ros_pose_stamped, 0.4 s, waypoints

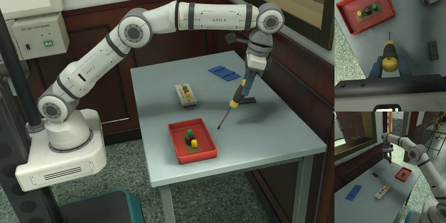R 644 -239 915, -26 12 -96, 39 92 1, 32. Base. Camera 240 -1089 1414, 15 84 -51, 96 -24 -12
pose: {position: {x: 0.6436, y: -0.2395, z: 0.9147}, orientation: {x: -0.197, y: -0.970, z: -0.033, w: 0.141}}
gripper: {position: 0.0319}
base: {forward: 0.0000, left: 0.0000, turn_left: 0.000}

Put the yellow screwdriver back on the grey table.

pose: {position: {x: 0.7042, y: -0.2658, z: 0.8410}, orientation: {x: -0.192, y: -0.980, z: -0.030, w: 0.048}}
gripper: {position: 0.0289}
